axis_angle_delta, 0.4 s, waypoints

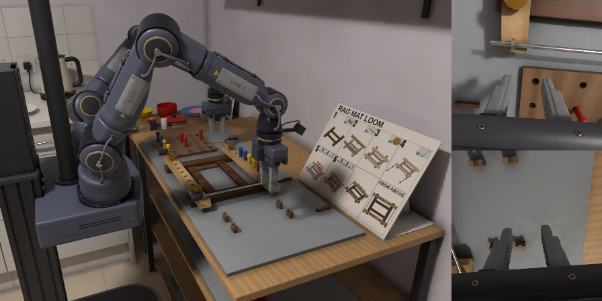R 459 -379 154, 0 0 -100, 0 -100 0, 35. L 552 198 108, 0 -1 -100, -100 1 0, 36. Base. Camera -33 -1215 645, 37 85 -38, 91 -41 -1

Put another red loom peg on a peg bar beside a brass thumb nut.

right position: 0.0 0.0 0.0
left position: -1.7 14.5 -0.9; rotation: 0.65 0.76 0.00 0.2; gripper: 3.5
base: 0.0 0.0 0.0
